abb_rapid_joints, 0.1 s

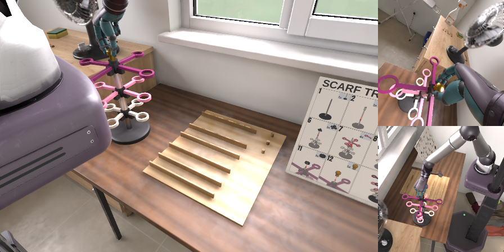R joints -58 41 -28 110 -92 -45 57, 374 349 322, -1 0 -100, 1 100 0, 21, tips 16 27 124, 23 62 126, 6 64 125, -10 43 56, -22 42 51. Torso joints 892. Base. Camera 51 -325 563, 55 57 -61, 70 -71 -3
MoveAbsJ [-57.8,41.2,-27.7,109.6,-92.3,-44.8,56.7], vmax, fine, tool0;
g_MoveTo 20.7;
Set_thumb [15.8,27.4,124.4];
Set_index [23.5,62.3,125.6];
Set_middle [6.4,63.9,125.1];
Set_ring [-10.4,42.6,56.0];
Set_little [-21.9,41.6,51.2];
Set_torso [891.6];
Set_base [0.0,0.0,0.0];

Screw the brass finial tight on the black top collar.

MoveAbsJ [-66.2,37.6,-28.5,117.7,-65.3,-25.3,61.0], vmax, fine, tool0;
g_MoveTo 5.6;
Set_thumb [16.3,38.1,121.8];
Set_index [22.6,57.8,124.4];
Set_middle [6.1,59.6,123.5];
Set_ring [-10.6,42.9,55.7];
Set_little [-21.2,40.7,52.0];
Set_base [0.0,0.1,0.0];
